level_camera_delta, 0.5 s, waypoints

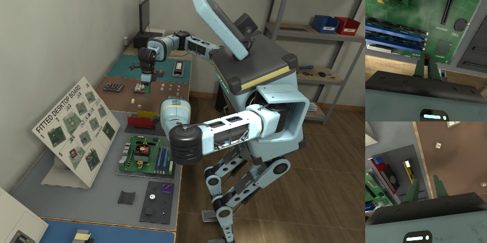R -146 632 1162, 0 100 0, 7 0 100, 36. L 2 711 844, -1 100 -1, 7 1 100, 10. Base. Camera 764, 4 57 82, 100 -7 0

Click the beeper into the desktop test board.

R500500500 L501511500500500492490 B500500500
